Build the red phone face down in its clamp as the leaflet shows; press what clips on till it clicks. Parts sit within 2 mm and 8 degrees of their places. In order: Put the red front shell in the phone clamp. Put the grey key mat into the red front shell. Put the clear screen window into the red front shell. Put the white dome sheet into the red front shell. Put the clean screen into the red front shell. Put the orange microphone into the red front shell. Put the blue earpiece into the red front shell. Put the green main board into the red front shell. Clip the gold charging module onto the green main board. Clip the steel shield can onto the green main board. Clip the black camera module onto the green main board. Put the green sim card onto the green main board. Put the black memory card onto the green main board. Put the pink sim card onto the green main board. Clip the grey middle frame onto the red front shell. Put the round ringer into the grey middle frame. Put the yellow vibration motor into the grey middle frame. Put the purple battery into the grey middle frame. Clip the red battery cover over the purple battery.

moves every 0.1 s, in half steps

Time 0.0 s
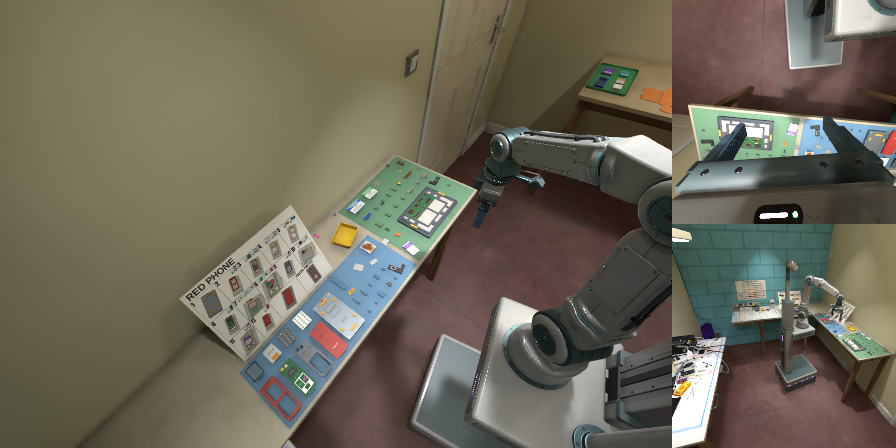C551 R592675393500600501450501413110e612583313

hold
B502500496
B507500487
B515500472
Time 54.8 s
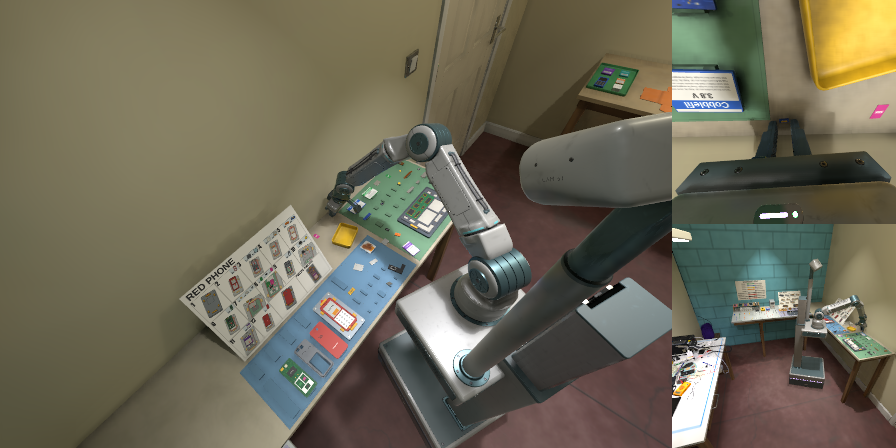C551 R478747459472594520442500419018e553633420

R501498498
hold
R501498498500500500494
hold
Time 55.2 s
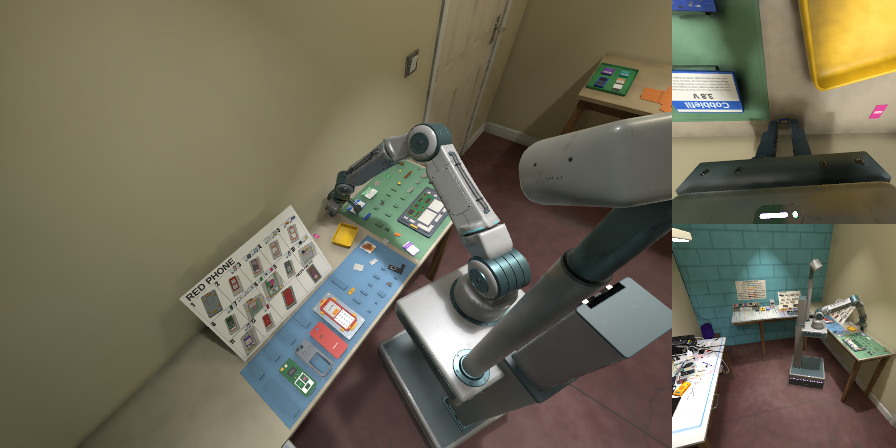C551 R478746459472594520442500419014e553632420

hold
hold
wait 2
R500488500
R502478497
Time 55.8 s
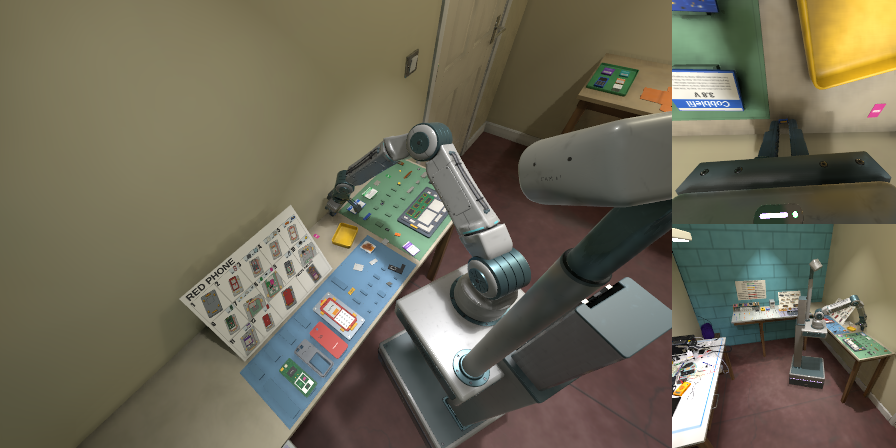C551 R478745459472594520442500419014e553632420

R510476483500506500500
R518482468500512500500
R517496470502510501500
R513508482502506501500
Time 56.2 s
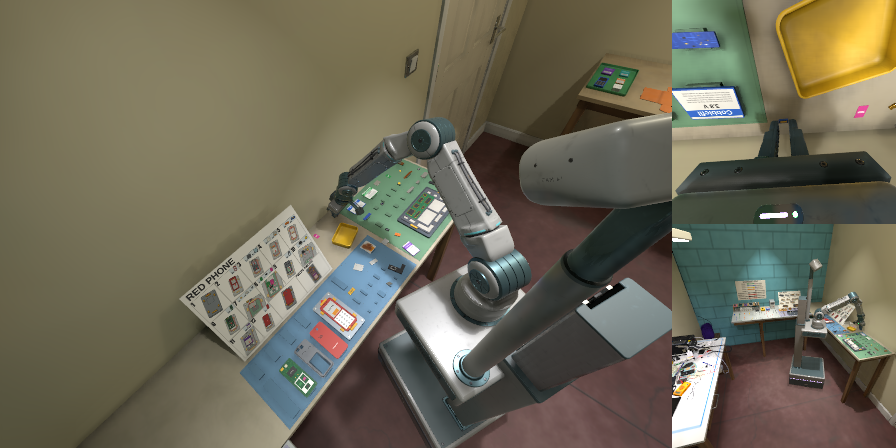C551 R481743454473594522437500422014e552625415

R505510494
R501504498498502499500
hold
hold
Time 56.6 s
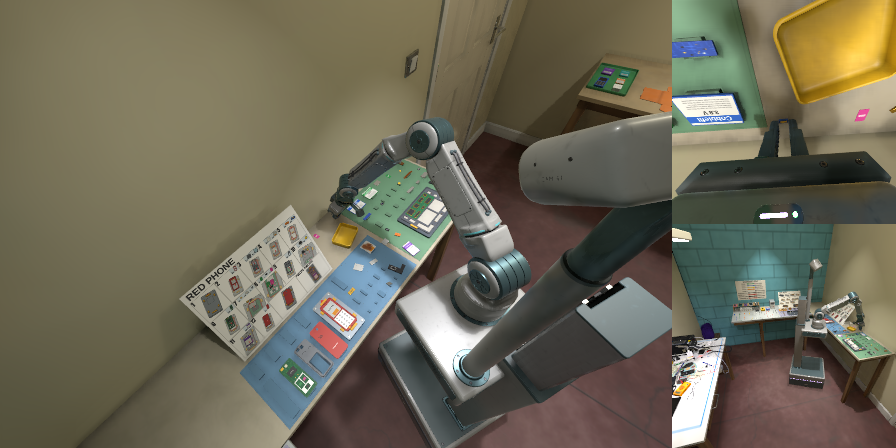C551 R481743453474594522436500423014e551625414

R500506500
R500512500
R500516500
R500514500
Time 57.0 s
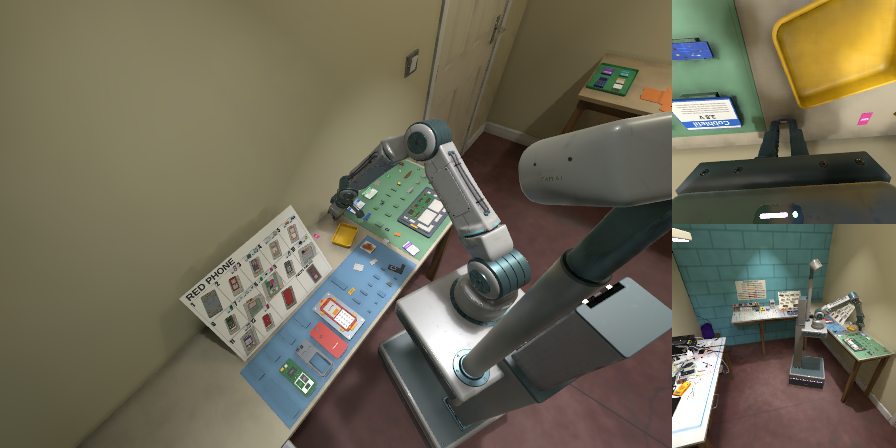C551 R481746453474594522436500423014e550626414

R500508500
hold
hold
R500502500500500500506
hold
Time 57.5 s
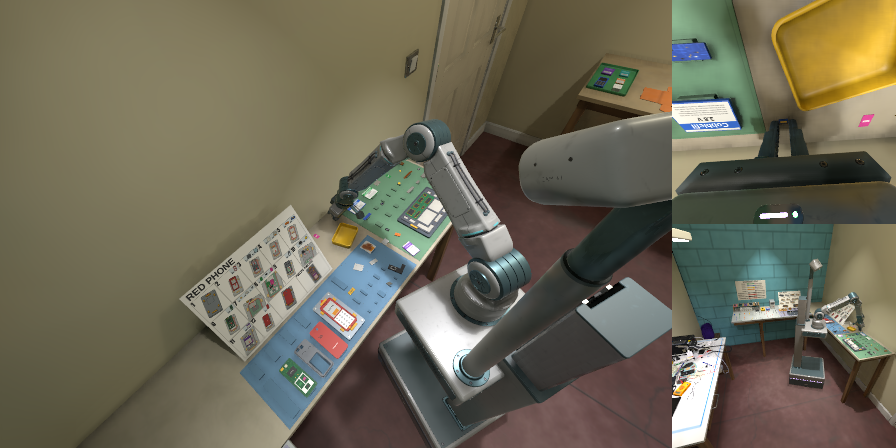C551 R481746453474594522436500423014e550627414

hold
hold
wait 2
R499486502
R502474501498500499512
